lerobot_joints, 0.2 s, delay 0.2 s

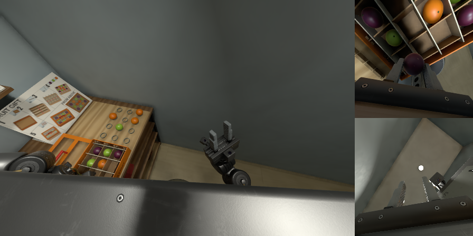R joints -21 -1 -8 129 -34 53 -6, 285 -108 482, 18 30 94, -56 82 -15, 40. L joints 50 83 -112 141 -44 -47 -20, 145 411 128, -1 0 -100, 54 -84 0, 47. Torso joints 897. Base. Camera 121 5 780, 56 3 -83, 5 -100 0
{"right_j1.pos": -20.6, "right_j2.pos": -1.4, "right_j3.pos": -8.4, "right_j4.pos": 129.1, "right_j5.pos": -34.3, "right_j6.pos": 52.9, "right_j7.pos": -5.7, "right_grip.pos": 37, "left_j1.pos": 50.4, "left_j2.pos": 83.5, "left_j3.pos": -112.4, "left_j4.pos": 141.1, "left_j5.pos": -44.0, "left_j6.pos": -46.6, "left_j7.pos": -19.5, "left_grip.pos": 42, "t1.pos": 896.8, "forward.pos": 0.0, "left.pos": 0.0, "turn_left.pos": 0.0}

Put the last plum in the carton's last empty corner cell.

{"right_j1.pos": -20.6, "right_j2.pos": -1.4, "right_j3.pos": -8.4, "right_j4.pos": 129.1, "right_j5.pos": -34.3, "right_j6.pos": 52.9, "right_j7.pos": -5.8, "right_grip.pos": 37, "left_j1.pos": 43.5, "left_j2.pos": 87.9, "left_j3.pos": -115.0, "left_j4.pos": 139.7, "left_j5.pos": -28.6, "left_j6.pos": -47.5, "left_j7.pos": -32.4, "left_grip.pos": 38, "t1.pos": 896.9, "forward.pos": -0.2, "left.pos": 0.0, "turn_left.pos": 0.0}
